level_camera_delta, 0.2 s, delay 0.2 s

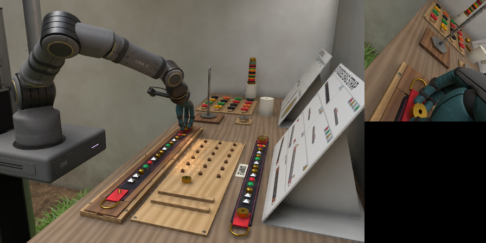R 11 325 1039, -1 100 -1, 53 1 85, 15, tips 12 25 104, 21 52 105, 5 53 105. Base. Camera 1140, 0 28 96, 100 -1 0

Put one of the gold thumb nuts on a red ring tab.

R499501501501586499486t504518494i498490496m500493498
